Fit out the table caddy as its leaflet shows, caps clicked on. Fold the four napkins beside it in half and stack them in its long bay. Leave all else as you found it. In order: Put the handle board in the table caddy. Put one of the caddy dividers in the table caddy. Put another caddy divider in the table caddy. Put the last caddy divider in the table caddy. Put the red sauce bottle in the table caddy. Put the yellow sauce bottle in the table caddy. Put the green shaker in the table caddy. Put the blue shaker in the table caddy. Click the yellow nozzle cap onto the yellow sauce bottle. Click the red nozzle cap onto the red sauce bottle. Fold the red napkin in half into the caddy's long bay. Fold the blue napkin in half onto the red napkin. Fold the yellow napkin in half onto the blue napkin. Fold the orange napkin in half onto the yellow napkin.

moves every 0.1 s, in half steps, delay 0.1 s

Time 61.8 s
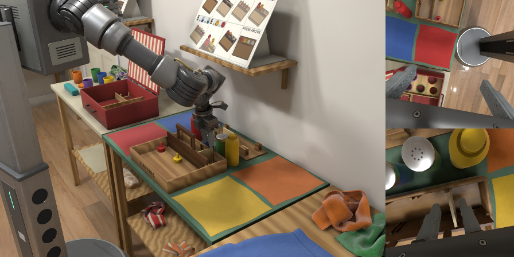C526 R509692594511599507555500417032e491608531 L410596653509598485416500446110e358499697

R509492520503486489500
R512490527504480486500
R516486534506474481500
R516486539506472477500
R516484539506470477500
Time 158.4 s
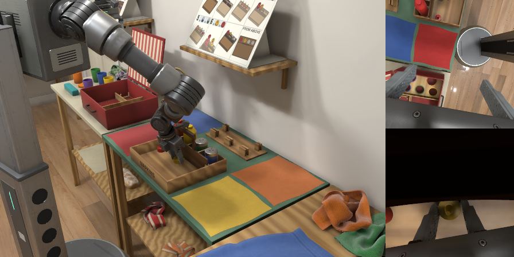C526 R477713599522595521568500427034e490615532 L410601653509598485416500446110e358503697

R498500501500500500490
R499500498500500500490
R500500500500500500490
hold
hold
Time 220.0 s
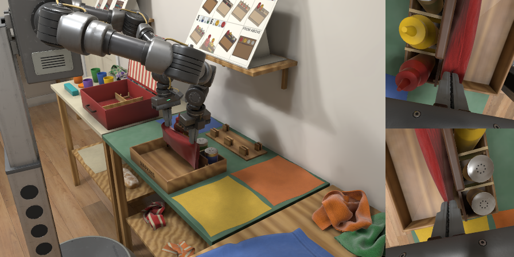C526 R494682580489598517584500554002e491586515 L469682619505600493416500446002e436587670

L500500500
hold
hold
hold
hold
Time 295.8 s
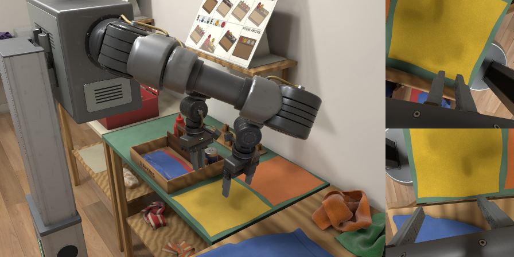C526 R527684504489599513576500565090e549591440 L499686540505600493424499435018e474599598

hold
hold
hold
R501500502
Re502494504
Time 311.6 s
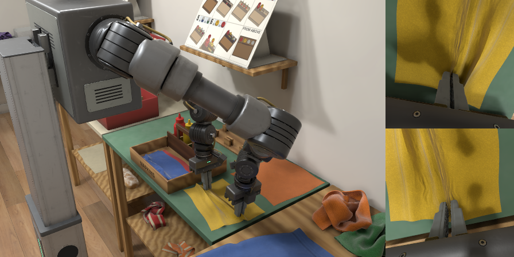C526 R531713511491599514584500554006e543608450 L506713549506599490416500446002e469610595

R500480500 L500482500
R500482500 L499484498
R501486502 L500486500
R501490502 L500488500
R498494501 L500492500
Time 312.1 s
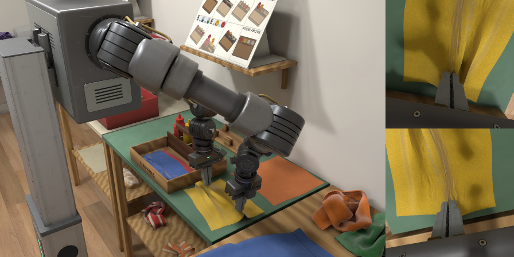C526 R531709511491599515584500554002e544606449 L506709549506599490415500447002e469608597

R499496498 L498496501498500501500
hold
R500500500
hold
hold
hold
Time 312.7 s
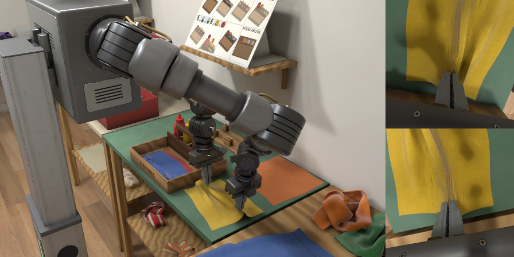C526 R531708511491599514584500554002e544606449 L506708549506599489415499447002e469608598

R500494500 L500494500
R500486500 L500486500
R500474500 L500474500
R498464501 L500466500
R500454500 L500456500
R498450501 L500450500
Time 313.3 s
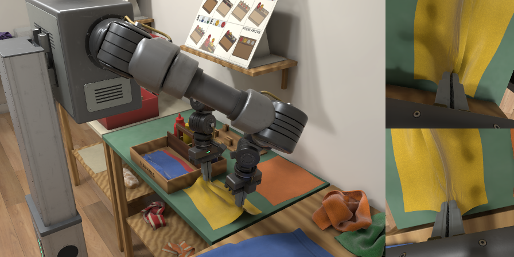C526 R531702511491599515584500554002e546602447 L506703549506599489416500446002e471604600

R500448500500500500500 L500448500
R500448500e513466495 L500448500
R500448500 L500448500
R498448501 L500448500
R498448501 L500448500
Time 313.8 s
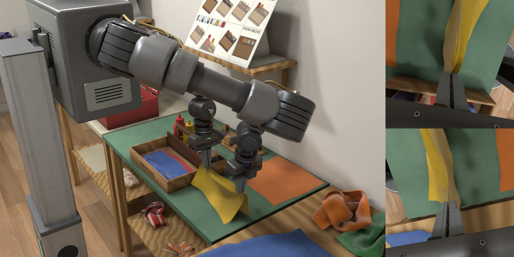C526 R531688511491599515584499554002e549594446 L506689549506599489416500446002e473596604

R500448500 L499446498
R500448500 L500446500
R500448500 L500450500
R498454501 L500454500
R501460502 L498460501e509466504
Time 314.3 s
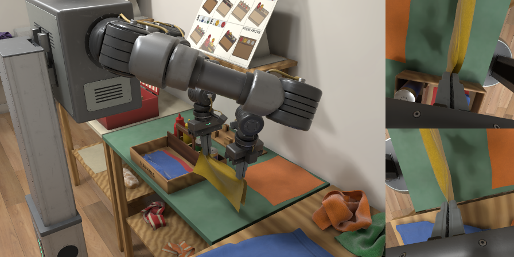C526 R531675511491599515584499554002e551587445 L506676549506599489416499446002e475588607

R498470501 L500470500e509464504
R500480500 L500480500e509470500
R500490500 Le504484500
L500496500
R500500500
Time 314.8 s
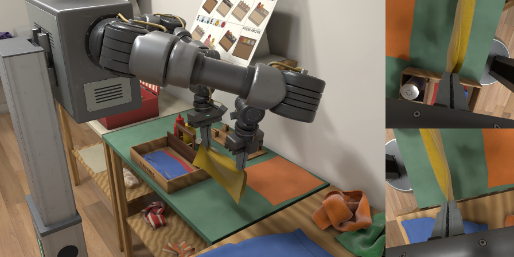C526 R531669511491599515584500554002e552584445 L506670549506599489416499446002e476582607

hold
hold
hold
hold
hold
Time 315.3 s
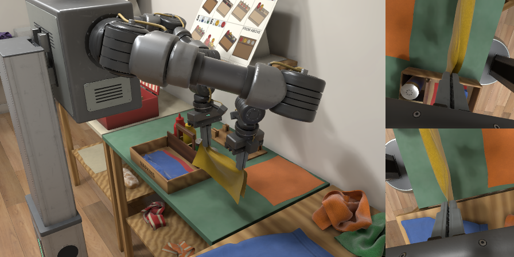C526 R531669511491599514584500554002e552584445 L506670549506599489415499447002e476582607

hold
hold
R496496505 L497500506
R490492512 L491500514
R487488523 L485498524
R483484532 L481496533
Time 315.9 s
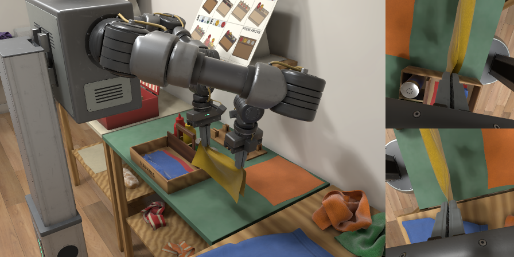C526 R530668513491599515584500554002e552584447 L505670551506599489416499447002e475581610

R476480540e508488545 L477496542
R472478545e510478553 L473496548502500499500
R472478545e510470561 L472496549
R472478545e508472557 L471496547
R473482546501500502500 L471498547
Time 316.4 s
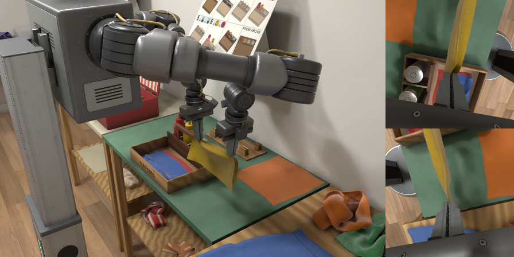C526 R523663524491599515584500554002e554579461 L498669563507599490415500447002e469580621

R473488546 L471500547500500500500
R471494547 L472502549
R471498547e492492566 L472502549
R470500550e493480567 L472502549
R472500549e489486565 L471502547
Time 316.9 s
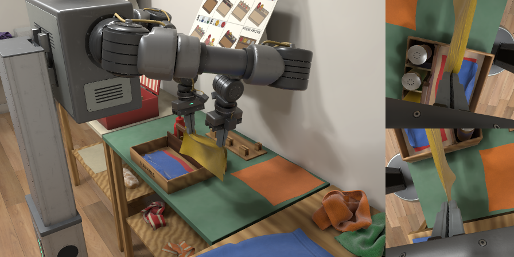C526 R515661536491598515584500554002e553577477 L491669575507599490415500447002e460580633

R471500547e486496559 L471502547
R471500547 L471502547
R472500549 L471500547
R471502547 L471502547
R469500548 L472502549
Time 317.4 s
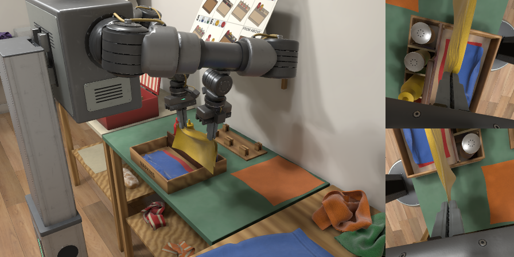C526 R508662549490598515584500554002e549577492 L484669588507599490415500447002e449579643

R470500550 L471502547
R472500549 L471502547
R471502547 L471502547
R471502547 L471502547
R471500547 L473502546
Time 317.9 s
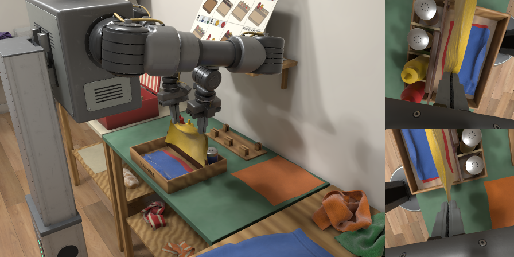C526 R500662562491598515584500554002e542578505 L476670600507599490415500447002e437578651

R472500549 L471502547
R472500549 L471502547
R473504546 L474504545e455490522
R473506544 L477506542e461494516
R479514538 L481514537e465498514
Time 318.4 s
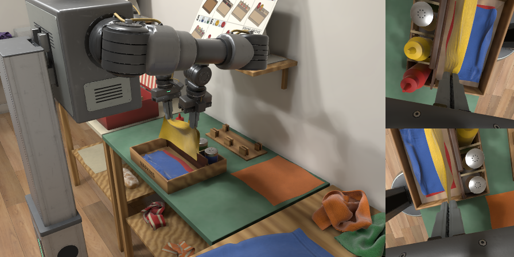C526 R493663574491598515584500554002e534579517 L469671612507599490415500447002e425576657

R486522530 L486524530
R495534521 L494536519
R500542513e485520510 L499542512
R504546507 L504544507
R506542503 L505540504
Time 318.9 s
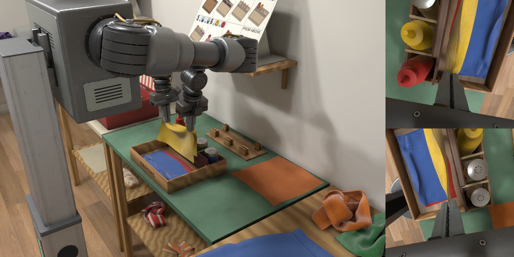C526 R492672579491598515584500554002e529584521 L468680617506599490415500447002e421581657

R504532503 L504530503
R503520501 L503520501
L502510499
R500502500
hold
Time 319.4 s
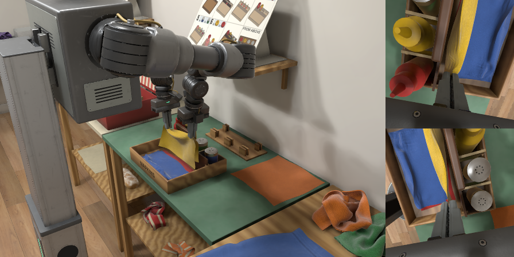C526 R492676580491598515584500554002e528587521 L468685618506599490415500447002e422584656

hold
hold
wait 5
L500500500501500497500
R502502499 L501502502503500496500
L501504502503500494500
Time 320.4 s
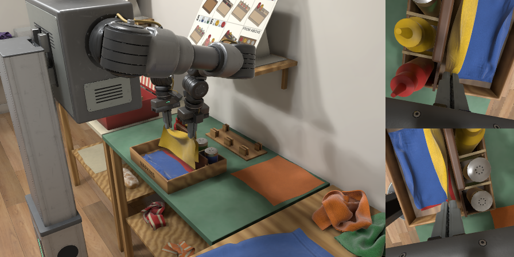C526 R492677580491598515584500554002e528587521 L468685618508599491416502447002e421584656

R500502500501500497500 L503504501505500493500
R500502500 L503504501506500490500
R500504500 L503506501507500487500
R503504501 L501506502507500487500
R503504501501500497500 L503506501508500489500
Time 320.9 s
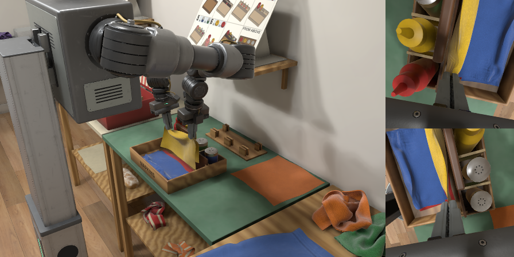C526 R493678580492598515584499554002e528588521 L469686618517598496416512447002e418586657

R503504501 L504506503508500489500
R502504499 L504506503509500486500
R502504499502500499500 L503504501507500487500
L503504501506500490500
R500502500 L501504502503500494500
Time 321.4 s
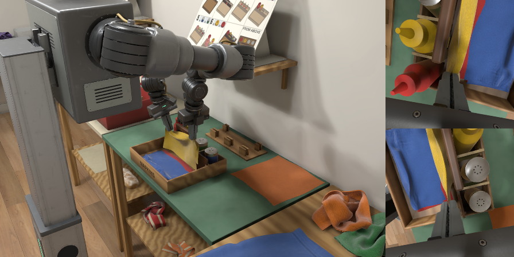C526 R493679580493598516584497554002e528588521 L470688619527596502418524448002e414589657

L500502500503500496500
hold
hold
hold
hold
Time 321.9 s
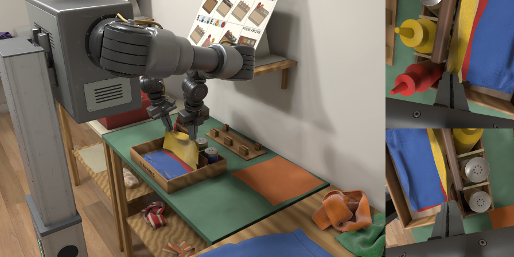C526 R493679580493598516584497554002e528588521 L470688619528596503418526448002e413589657

R500504500 L500502500
R499508498 L500506500502500499500
R495512496 L499510498501500497500
R493514495 L495512496501500497500
R489516492501500497500 L491514496
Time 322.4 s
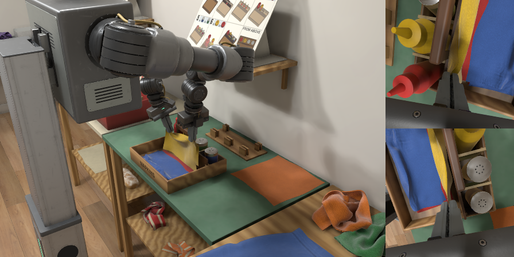C526 R492681580493598516584497554002e527590521 L470690618529596504419527448002e412591657

R485516490 L490514494502500499500
R482516487 L487514493501500497500
R480514488 L485512490501500497500
R480514488502500499500 L484512491
R479514486 L484510488502500499500
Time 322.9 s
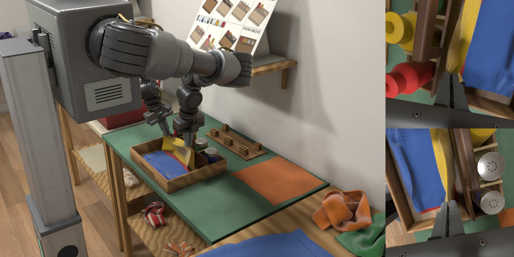C526 R488685577495598517584495554002e526594520 L467693617531595505419529448002e410594656

R479514486 L483510489502500499500
R479514486 L484510488
R479514486 L485510490501500497500
R479514486e492510502 L484510491
R479514486e492508502 L483510489
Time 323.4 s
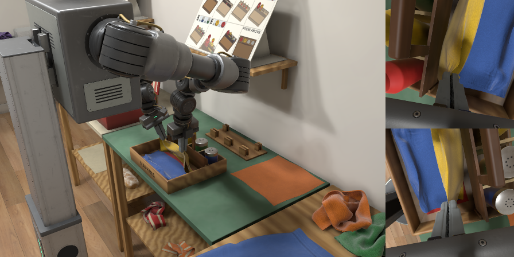C526 R483689573495598517584495554002e524597520 L462696614532595505419530449002e407597656

R480514488 L484510491502500499500
R481516485 L483512489
R482516487 L484510491501500497500
R482516487 L485510490
R480516488 L483512489
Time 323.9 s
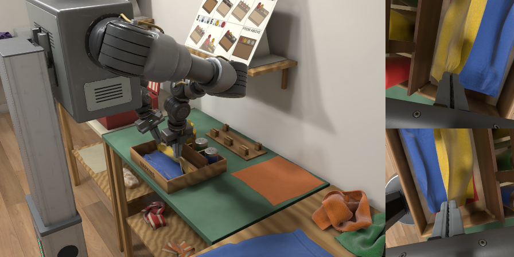C526 R478693570495598517584495554002e522601519 L458699611533594506420531449002e403599655

R480518488 L485512490502500499500
R480518488 L484512491
R483518489 L485512490501500497500
R483518489 L485512490
R483520489 L485512490
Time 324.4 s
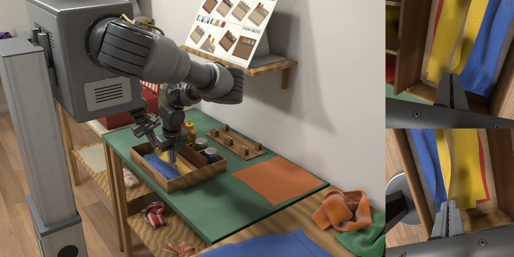C526 R473698567495598517584495554002e520605519 L454702609534594507420533449002e400603654

R483520489 L486512491502500499500
R484520488498500501500 L486514491
R484520488 L484514491
R486518491 L486512491501500497500e494508497
R487516493 L489510492e496508497
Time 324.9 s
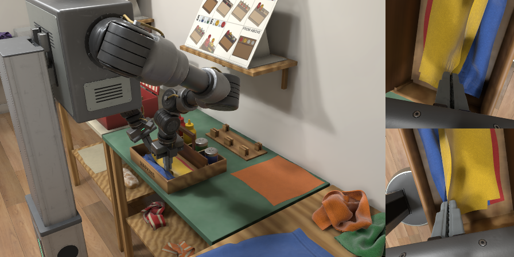C526 R469703565494598517584496554002e517610518 L450706606535593508421534450002e398605652

R490512494 L493506495
R494508494 L495504496
R498502496499500503500
hold
R500500500
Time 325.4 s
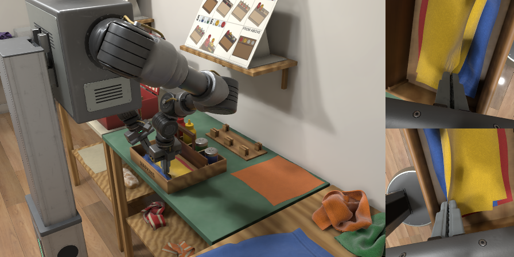C526 R467705564493598516584497554002e517611517 L449707606536593508421534450002e398606652

hold
hold
R501496502 L502498499
R504494503e501490506 L503496501
R506490503501500497500 L506492503
R509486504 L508488507
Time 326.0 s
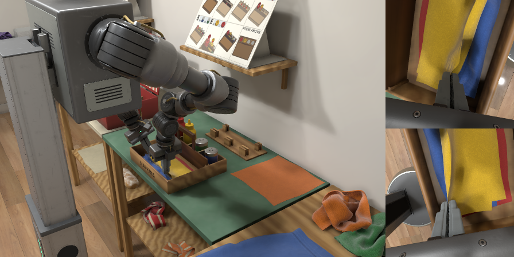C526 R468704564494598516584497554002e517610518 L450706606536593508421534450002e398606652

R512482505 L511486508
R515480508 L513484507499500503500
R515478510 L514484509
R514478509502500499500 L514484509
R514480509 L511484508498500501500
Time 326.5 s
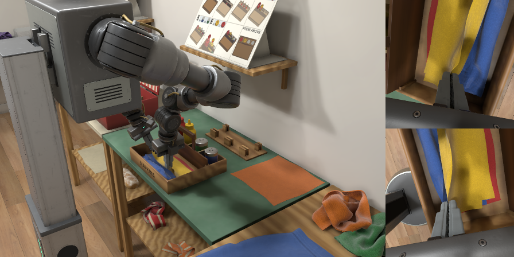C526 R471699566494598517584496554002e519606519 L453702608535594507420533450002e400603654

R514480509 L514482509
R515480510 L514482509499500503500
R517482511 L514484509
R519484510 L515484508499500503500
R519484510 L514486509
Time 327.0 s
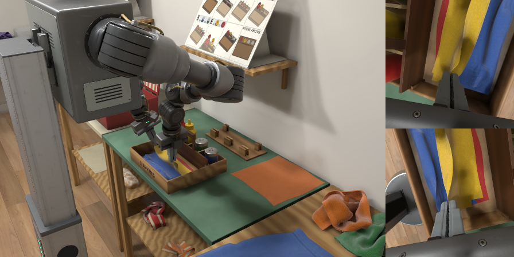C526 R475694569495598517584495554002e522602519 L456698610533594507420532449002e403599655

R516484509 L514484509499500503500
R517484511 L513484507
R517484511 L515484508498500501500
R520486512 L514486509
R520490512 L515486510499500503500
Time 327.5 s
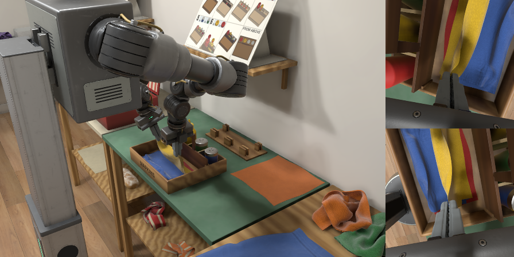C526 R479690571495598517584495554002e524599519 L460694612532595505419530449002e406595656

R520490512e506484503 L514486509499500503500
R520492512e505484504 L515486508
R521492514 L516488509499500503500
R521494514499500503500 L516488509
R523494513 L516488509499500503500
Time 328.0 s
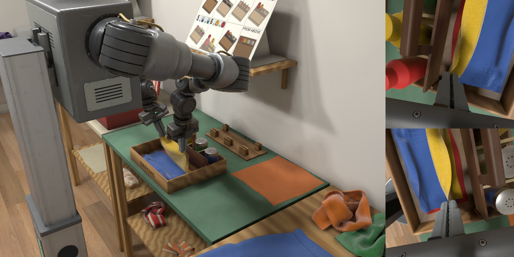C526 R485688575495598517584495554002e525596520 L464691615530595504419528449002e410592657

R519496510 L514488509
R516496509 L513490507498500501500
R511496508 L509492504
R507496505 L506496503
R504498503
